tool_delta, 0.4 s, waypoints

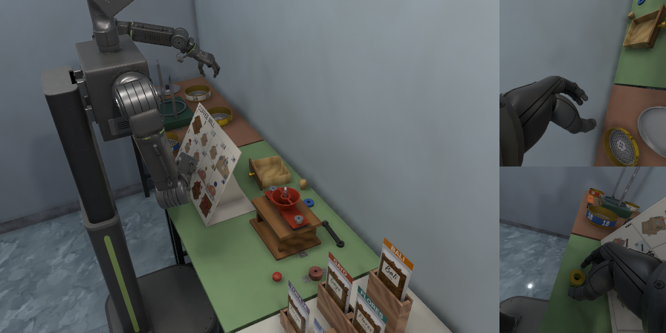R -378 1032 1372, -41 91 -7, -17 0 99, 28, tips 13 11 105, 13 67 105, 5 37 62, -8 34 56, -18 32 50. L -210 725 1752, 4 95 29, -99 0 14, 35, tips 13 -15 104, 20 -63 105, 6 -63 105, -8 -34 56, -18 -33 50. Base. Camera 1058, -3 57 82, 100 5 0

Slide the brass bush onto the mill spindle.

R499499505500500500494t500505500i500496500m501500500r500500500l501500500 L500500500500500500501t500500500i500500500l499500499 B500500500
